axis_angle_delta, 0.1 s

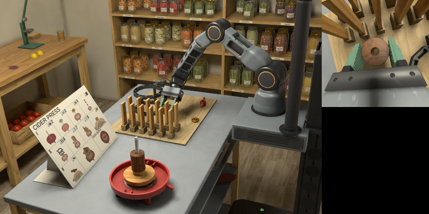R 552 45 92, 8 71 -69, 99 -11 1, 53. Base. Camera -196 1665 971, 39 -81 -44, -91 -41 -5

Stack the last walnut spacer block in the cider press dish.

position: -0.3 1.0 6.3; rotation: 0.87 0.31 0.38 0.9; gripper: 4.7
